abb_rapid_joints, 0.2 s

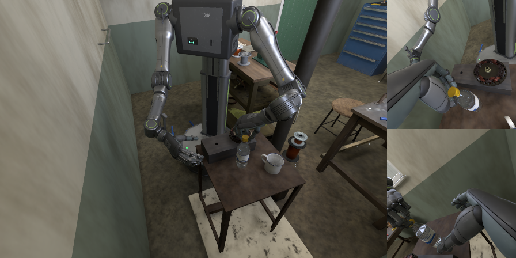R joints 49 -11 34 74 -63 -16, 660 220 923, -54 76 -36, 82 58 0, 110, tips 17 -8 148, 25 120 149, 5 119 149, -15 120 145, -33 122 123. L joints 19 44 96 84 -104 -72, 522 410 949, 0 -1 -100, 8 100 -1, 22, tips 16 -34 147, 28 -72 149, 7 -75 149, -12 -51 66, -26 -50 60. Torso joints 825. Camera 1166 495 1561, -65 -37 -67, -45 89 -5
T_ROB_R: MoveAbsJ [48.7,-11.4,34.0,73.9,-63.0,-16.1], vmax, fine, tool0;
T_ROB_R: g_MoveTo 109.7;
T_ROB_R: Set_thumb [17.4,-8.0,148.0];
T_ROB_R: Set_index [25.3,119.7,148.9];
T_ROB_R: Set_middle [4.5,119.3,149.2];
T_ROB_R: Set_ring [-15.0,120.0,144.5];
T_ROB_R: Set_little [-33.4,121.8,122.9];
T_ROB_L: MoveAbsJ [19.3,43.6,95.6,84.5,-104.2,-72.3], vmax, fine, tool0;
T_ROB_L: g_MoveTo 22.3;
T_ROB_L: Set_thumb [16.2,-33.7,147.1];
T_ROB_L: Set_index [28.2,-72.5,148.5];
T_ROB_L: Set_middle [7.2,-75.1,148.9];
T_ROB_L: Set_ring [-12.3,-51.1,66.4];
T_ROB_L: Set_little [-26.1,-49.9,60.3];
Set_torso [824.7];

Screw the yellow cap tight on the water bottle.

T_ROB_R: MoveAbsJ [48.7,-11.4,34.1,73.9,-63.1,-16.1], vmax, fine, tool0;
T_ROB_R: g_MoveTo 109.3;
T_ROB_R: Set_thumb [17.6,-7.2,148.1];
T_ROB_R: Set_index [25.2,119.6,148.9];
T_ROB_R: Set_middle [4.6,119.1,149.1];
T_ROB_R: Set_ring [-14.9,120.2,144.5];
T_ROB_R: Set_little [-33.4,119.8,123.9];
T_ROB_L: MoveAbsJ [18.8,42.4,93.9,82.6,-104.8,-75.2], vmax, fine, tool0;
T_ROB_L: g_MoveTo 7.0;
T_ROB_L: Set_thumb [20.9,-63.1,136.8];
T_ROB_L: Set_index [25.6,-59.2,143.7];
T_ROB_L: Set_middle [7.4,-59.9,142.5];
T_ROB_L: Set_ring [-12.6,-51.5,66.3];
T_ROB_L: Set_little [-25.6,-49.8,60.2];
